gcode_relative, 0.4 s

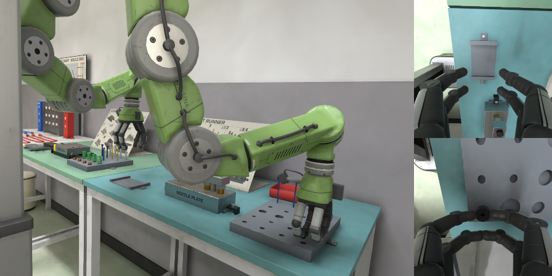R 410 -381 17, 0 0 -100, 100 0 0, 18, tips 18 -17 130, 18 17 130, -18 5 127, -18 -6 127. L 433 334 129, 0 0 -100, 100 0 0, 54, tips 18 35 147, 18 -35 147, -18 -35 147, -18 35 146. Base. Camera -197 -546 299, 78 62 -12, 63 -78 6

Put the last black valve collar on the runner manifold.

T1 G91 G1 X17.9 Y67.2 Z66.5 A0.0 B0.0 C0.0 S3.1
T1 M100 (thumb) 0.4 0.9 -0.5
T1 M100 (index) 0.0 -0.6 -1.0
T1 M100 (middle) 0.0 -1.7 -1.1
T1 M100 (ring) 0.0 1.8 -1.2
T2 G91 G1 X0.0 Y0.0 Z0.0 A0.0 B0.0 C0.0 S54.7
